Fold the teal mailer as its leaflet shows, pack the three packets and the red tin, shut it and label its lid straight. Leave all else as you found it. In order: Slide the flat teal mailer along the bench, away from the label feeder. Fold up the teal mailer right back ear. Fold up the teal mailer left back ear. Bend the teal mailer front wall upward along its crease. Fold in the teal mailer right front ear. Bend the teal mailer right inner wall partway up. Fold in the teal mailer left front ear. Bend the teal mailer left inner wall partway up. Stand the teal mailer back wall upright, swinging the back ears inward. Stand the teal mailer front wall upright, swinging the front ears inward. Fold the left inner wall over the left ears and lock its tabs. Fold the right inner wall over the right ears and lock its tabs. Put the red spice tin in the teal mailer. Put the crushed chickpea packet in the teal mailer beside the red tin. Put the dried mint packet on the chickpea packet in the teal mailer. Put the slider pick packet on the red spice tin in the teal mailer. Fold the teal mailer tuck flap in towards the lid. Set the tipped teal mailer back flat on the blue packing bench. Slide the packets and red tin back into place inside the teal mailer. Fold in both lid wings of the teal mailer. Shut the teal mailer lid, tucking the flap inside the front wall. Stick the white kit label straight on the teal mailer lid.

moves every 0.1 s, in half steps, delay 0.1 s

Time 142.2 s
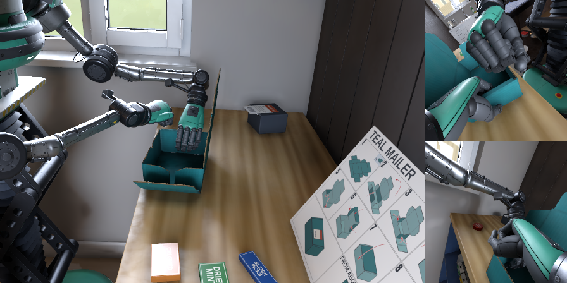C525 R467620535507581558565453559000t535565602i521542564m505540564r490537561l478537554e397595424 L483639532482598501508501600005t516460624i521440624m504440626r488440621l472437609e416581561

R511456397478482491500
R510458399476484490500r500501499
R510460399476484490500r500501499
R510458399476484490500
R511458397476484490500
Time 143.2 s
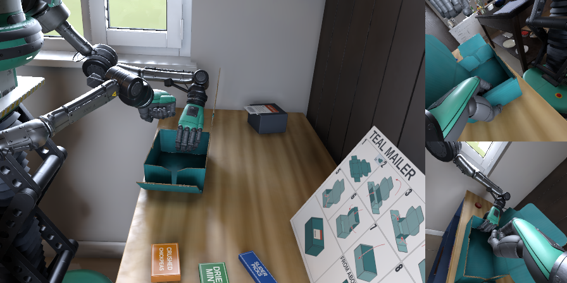C525 R471600484511596526539472588000t535565602i521542564m505540564r490538559l478537554e408572384 L483639532483598501508500600005t516460624i521439624m504440626r488440621l472437609e416581561

hold
L504498501t501494498m501505498
L508496500t500498500i500501500m500502500r500501500
L511496499501500498500t500501500i500499500m500499500r500499500l500499500
L512498495501500496500t500501500i500498500m500499500r500498500l500498500
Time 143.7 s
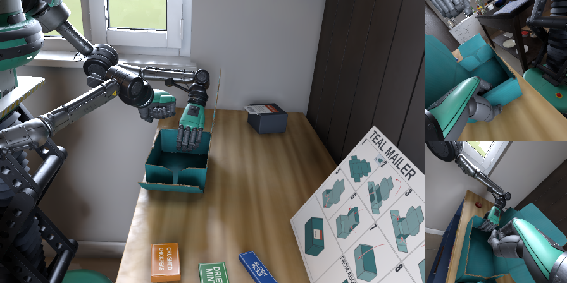C525 R471600484511596525539473588000t535565602i521542564m505540564r490538559l478537554e408572383 L484638532483598501508500600007t516461624i521439625m504440627r488440621l472437609e417581560

L510502495501500496500t500502500i500498500m500498500r500497500l500497500
L508502494501502496500t500502500i500497500m500497500r500497500l500497500
L504502493501502496500t500509500i500493500m500493499r500494500l500494500
L500500492500502494500t500515500i500487501m500489499r500488500l500489500
L498500493500502494500t500519500i500483501m500486499r500484500l500485500
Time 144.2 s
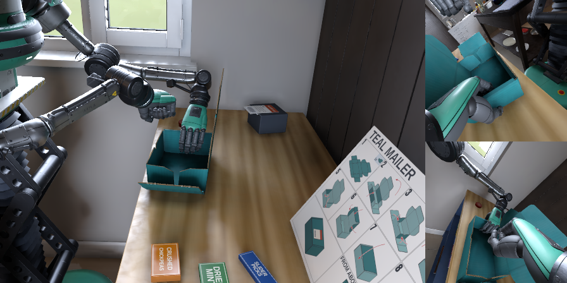C525 R471600484511596525539473588000t535565602i521542564m505540564r490538559l478537554e408572383 L486638530486599502509499600014t515465624i521435624m504436626r488436621l472433609e418580559

L497502495502502494500t500520501i500481501m500484500r500483501l500483500
L498502493501502496500t500515500i500487500m500488500r500488500l500491500
L496502493501502496500i500494500r500494500
L496502493502502494500i500501500l500499500
L498502493502502494500i500503500
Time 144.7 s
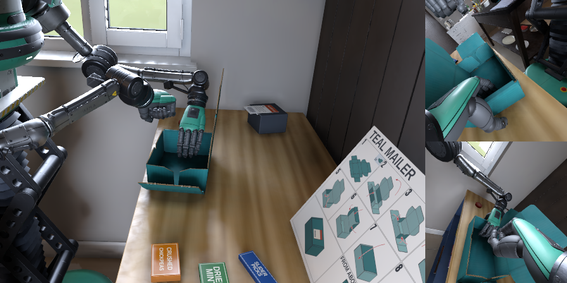C525 R471600484511596525539473588000t535565602i521542564m505540564r490538559l478537554e408572383 L486639528491600503511498599061t515490624i521413626m504416626r488415621l473415609e416582559

L498500493502502494500
L498500493501502496500
L497502495501502496500
L498502493501502496500
L498502493501502496500
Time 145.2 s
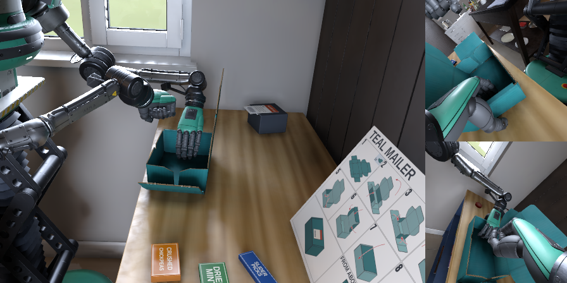C525 R471600484511596525539473588000t535565602i521542564m505540564r490538559l478537554e408572383 L485639527495600505513496599060t515491624i521415626m504416626r488415621l472413609e414583560

L498500493
L497500495499500498500
hold
L500504500
L500508500
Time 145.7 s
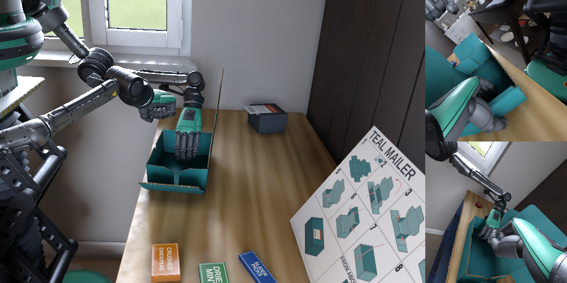C525 R471600484511596525539473588000t535565602i521542564m505540564r490538559l478537554e408572383 L485640526497600505513495599060t515491624i521415626m504416626r488415621l472413609e412584560

L500506500
hold
L499504502502500501500m500499500
hold
hold
L499506502
hold
L500508500m501499501
Li500501500
hold
hold
L499508502t499500500m500498501
L499510502
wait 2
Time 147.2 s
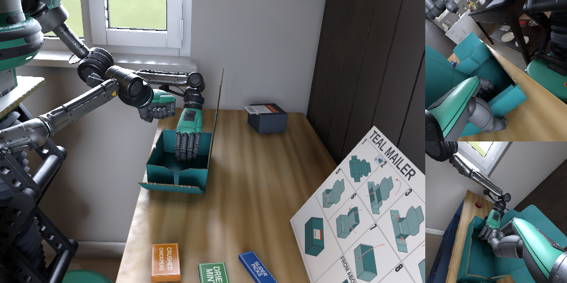C525 R471600484511596525539472588000t535565602i521542564m505540564r490538559l478537554e408572383 L485640525498600504513496599060t515491624i521416625m504416625r488415621l472413609e413584559

Re491516510
Re479538529 Li499501500m499497502
R501500502e468554544
Re465556554
Re463554560
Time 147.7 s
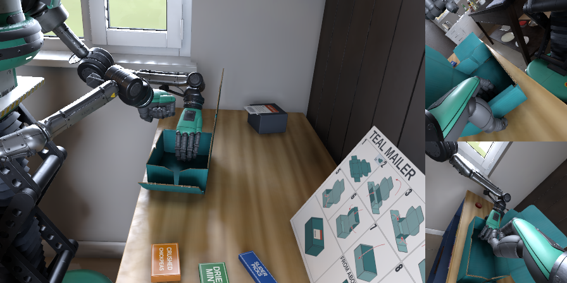C525 R471600484511596525539472588000t535565602i521542564m505540564r490538559l478537554e404579388 L485640525498600504513496599059t515491624i521416625m504417625r488415621l472413609e413584559

Re463552566 Li500499500
Re465548573 Lm499496502
Re472536563
Lt500500501
R502500499
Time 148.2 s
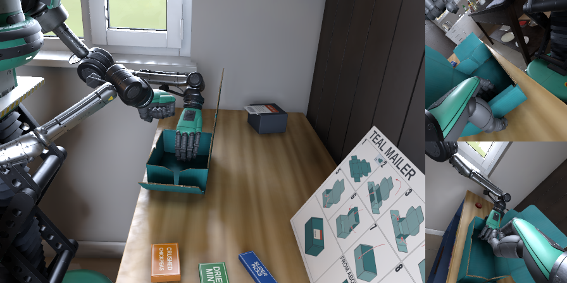C525 R471600484511596526539472588000t535565602i521542564m505540564r490538559l478537554e395591405 L485640525498600504513496599060t515491624i521416625m504417625r488415621l472413609e413584559

hold
Lt500500499m499496501
Lt501497499i500502500m500501500r500505500l500505500
Rt500498503i499497505m500500501 Lt501494500i500504500m500502500r500506500l500506500
Rt499485513i499495528m500499515r500499503l500500502
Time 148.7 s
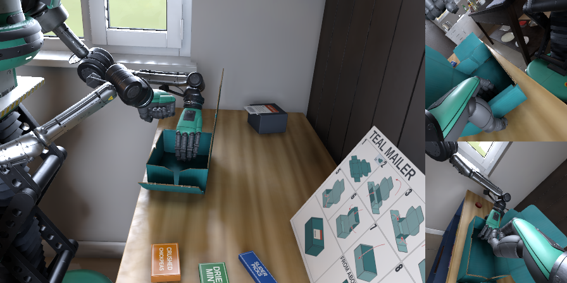C525 R471600484511596525539472588000t535565602i521542564m505540564r490538559l478537554e395591406 L485640525498600504513496599058t515490624i521416625m504417625r488417621l473416609e413584559

Rt496458524i501515554m500513543r500498527l502495514 Lt500494500i500505500m500504500r500505500l500505500
Rt483435519i503555556m499547557r497529559l499508543 Li500506500m500505500r500504500
Rt484442509i502569534m499558544r497558558l495544552 Lt500496499r500504500l500504500
Rt486460499i499549508m499549520r497570534l491566535 Lt500496499i500506499m500505500r500503500l500503500
Rt493481496m499526502l494559507 Lt500495500i500507500r500503500
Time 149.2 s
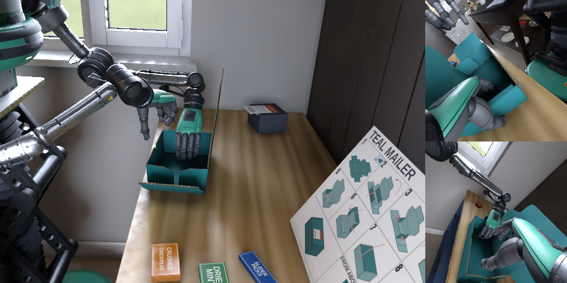C525 R471600484511596525539472588075t521500626i522594627m505586625r487573621l476557606e395591406 L485640525497600504513497599050t516485624i521418625m504421625r488424621l473423609e413584559

Rt496492498i499506498m500514500r500520498l499527495
Rr500506499l501512494 Lt500495500i500505500m500503500r500502500l500502500
hold
Rt500502501i500499501m499500500r501500500l500502499
R502496473506502495500t500508501i500490501m500493500r501493500l500493504 Lt500497500i500504500
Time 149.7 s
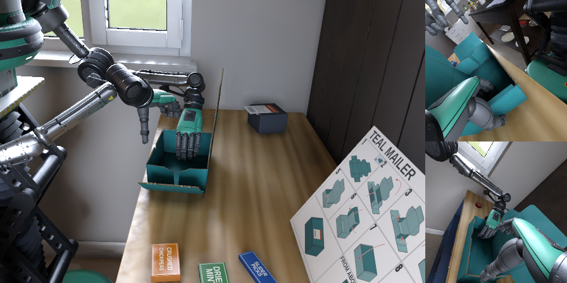C525 R471600484511596525539472588096t515488623i521606624m504606625r487606622l473603603e395591406 L485640525497600504513496599046t516483624i521421625m504424625r488427621l473425609e413584559

R502490434514506488500t500511501i500485501m500489500r500488500l500490505e443498462 Lt500499500i500503500
R501484402520510481500t500513501m500488500r500488500l500491504e419494450 Lm500499500
R500484391522512482500i500491500m500488500r500488500l500492503e414490453 Lt499500500i500502500
R502486392522512482500i500495500m500495500r500495500l500497501e417488462 Lt499501500
R503486394522512482500m500495500r500495500l500497501e424488477
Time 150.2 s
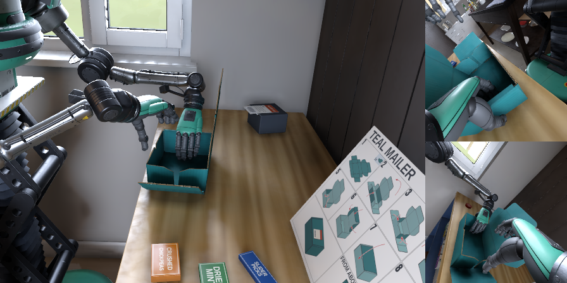C525 R472596464525589538540455580071t515503627i521589626m504591625r488591622l472590609e381590397 L485640525497600504513496599047t515484625i521422625m504424625r488428621l473426609e413584559

R504496397520510481500t499501498m500497500r500497500e434492490 Li500501500
R504512399517508484500t500497500i500498500m500498500e447496503
R504538405511506491500t500503500i500496500m500496500 Lt500501500
R507560416i501500500m500499500
R508580431t500501499i500501500
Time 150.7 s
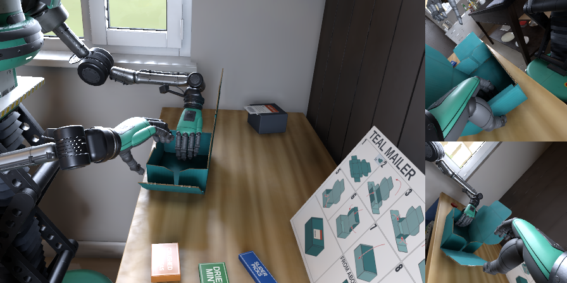C525 R473599439539578548539439569066t515504625i521584625m504586625r488587622l472589609e365588395 L485641525497600504513496599048t515486625i521421625m504424625r488428621l473426609e413584559

R506590445500500500500t500502499i500502500
R504596466t500501500i500499500m500499500 Lm500499501
R502600486t500507500i500496500m500498499
R501578498t500501500i500501500m500500499
R502538501i500502500m500501500
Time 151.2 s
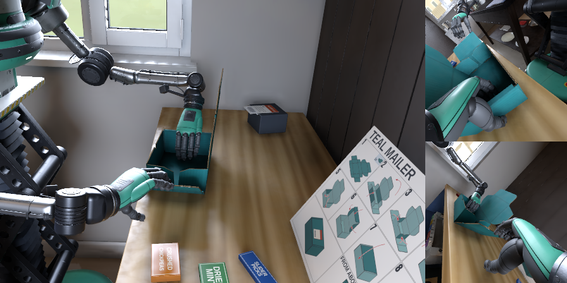C525 R474623429540578548539438568060t515509625i521584625m504585625r488587622l472589609e366590398 L485641525497600504513496599048t515486625i521422625m504424625r488428621l473426609e413584559

R502508501
hold
hold
R502510507502500499500
R504530516505498497500
R507516531507494496500
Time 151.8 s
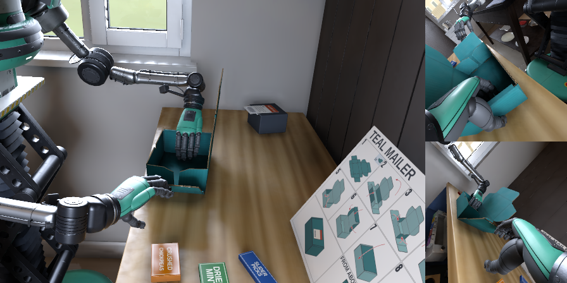C525 R474626429540578548539438568063t515508624i521586625m504586625r488587622l472589609e367591400 L485640525498600504513496599048t515486625i521422625m504424625r488428621l473426609e413584559

R509476545506488494500
R514442565504482493500
R517432581499478496500
R518440591490478497500
R517454593484476499500
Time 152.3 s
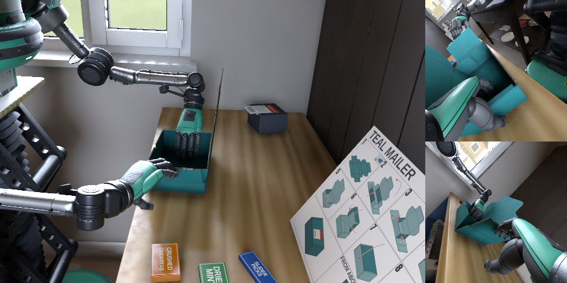C525 R476620443537574556527434570063t515508624i521586625m504586625r488587622l472589609e373593403 L485640525498600504513496599048t515486625i521422625m504424625r488428621l473426609e413584559

R517472593484476499500
R517488589488478498500
R514508577499484496500
R510528564512492495500
R506538548520496496500
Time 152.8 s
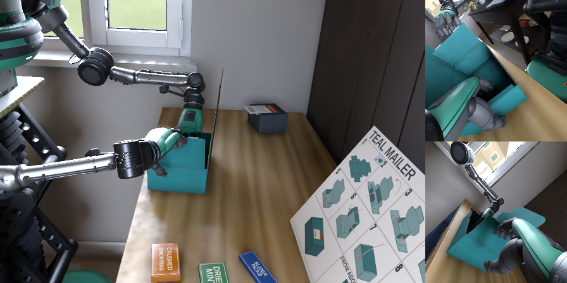C525 R480613464528580553513442580063t515508624i521586625m504586625r488587622l472589609e386593405 L485640525498600504513496599048t515486625i521422625m504424625r488428621l473426609e413584559

R506542535520498498500
R504534526509500499500
R504524520491502501500
R503516518479500502500i500499500
R503514518474500503500
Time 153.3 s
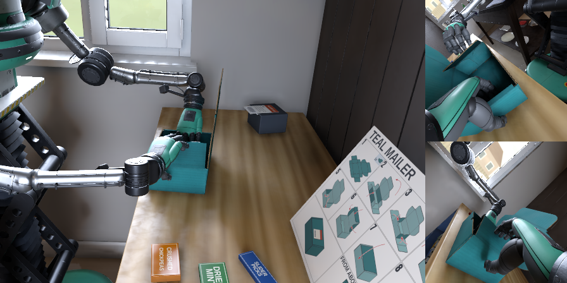C525 R481622475528573562509434574064t515508624i521587625m504586625r488587622l472589609e387595413 L485640525498600504513496599048t515486625i521422625m504424625r488428621l473426609e413584559

R501522517472500504500
R502534515469500505500
R503532509476500503500
R503518505i501499500
hold
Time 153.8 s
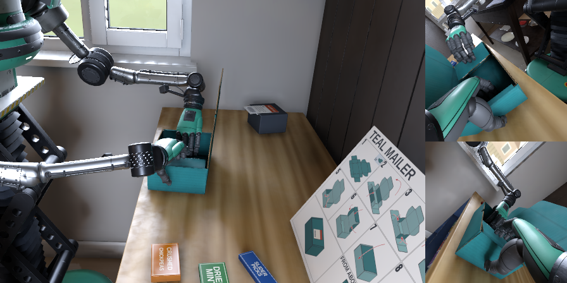C525 R481629478526586543510453588063t515508624i521586625m504586625r488587622l472589609e390594411 L485640525498600504513496599048t515486625i521422625m504424625r488428621l473426609e413584559

R500502500498500499500
hold
hold
R501502502t500501500m500499500
R506510508493500502500t500505500i500499500m500495500r500495500l500496500
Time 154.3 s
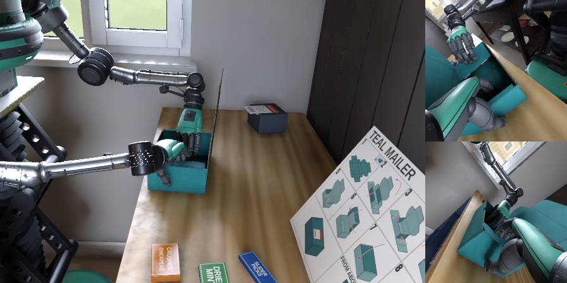C525 R481629478526587542510454588063t515508624i521586625m504586625r488587622l472589609e390594411 L485640525498600504513496599048t515486625i521422625m504424625r488428621l473426609e413584559

R509518513485500502500
R509520511480500502500t500505500m500495500r500495500l500496500
R505518504479500502500t499500500m500501500r500495500l500496500
R502514501480500502500t500508500i500495500m500499500
R501512498482500505500t500507500
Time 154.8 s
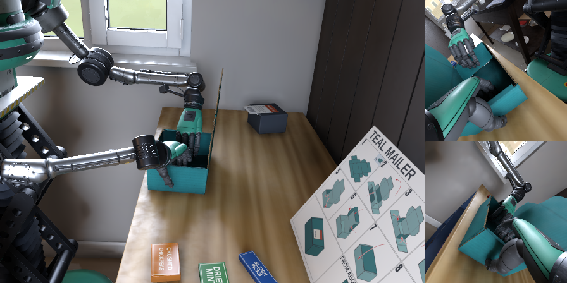C525 R482633480525592531511466593057t515511624i521586625m504582625r488581622l473583609e394593411 L485640525498600504513496599048t515486625i521422625m504424625r488428621l473426609e413584559

R501510498483500507500t501507500m500497500l500498500
R503508497486498510500t501505499i500495500m500496499r500498500l500497500
R503508497490496514500t501505499i500495500m500495499r500497500l500497500
R504508495493496515500i500495500r500496500l500497500
R502508494495498515500t500504500i500495500m500496500r500496500l500497500
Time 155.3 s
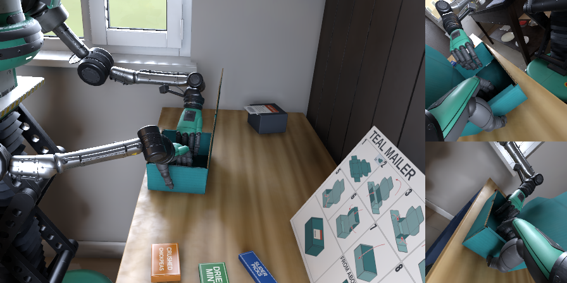C525 R482635479518597519512479597046t515519624i521580625m504580624r488577622l472579609e399592411 L485640525498600504513496599048t515486625i521422625m504424625r488428621l473426609e413584559

R502506494497498518500t500504500r500499500l500497500
R504504493497496518500t500504500i500497500r500499500
R504504493497496518500t500504500i500496500m500497501r500499500l500497500
R504504493497498516500t500505499m500496500
R504504495497498516500t500506499i500495499m500495500l500497500
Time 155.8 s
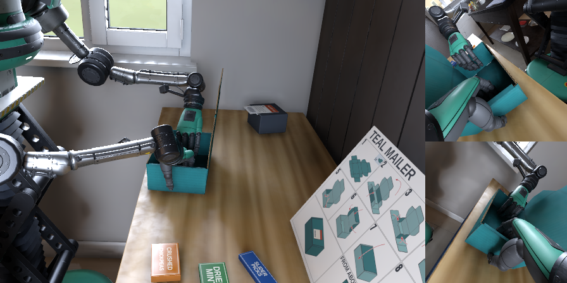C525 R482636477503599516511484598036t515524624i521576625m504576625r488575622l472575609e405590413 L485640525498600504513496599048t515486625i521422625m504424625r488428621l473426609e413584559

R504504495497498518500t500507499i500494499m500495499r500498500l500497500
R504502495t500507499i500494499
Rt500507499i500494500m500495500r500498500l500497500
R500500500t500507498i500494499m500495499r500498499 L500500500500500500500
Rt501508498i500492499m500494499l500497500
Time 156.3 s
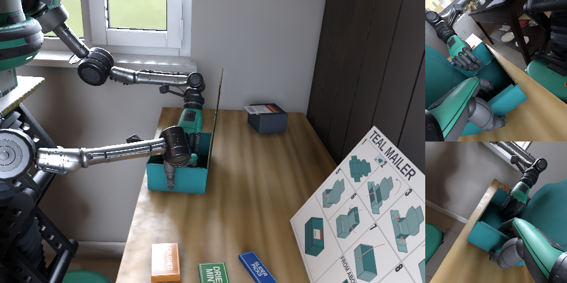C525 R482637476492599514512487598025t516531623i521571625m504572625r488573622l472571609e410588414 L485640525498600504513496599048t515486625i521422625m504424625r488428621l473426609e413584559

Rt501511497i500492498m500494499r500498500l500497500
Rt501513496l501499500 Lt500499500i500501500m500501500r500501500l500501500
Rt501514496i499492498m500494499l501498500
Rt501516495i499492498r500498500
Ri499491498m500494499r500497499 Lr500501500
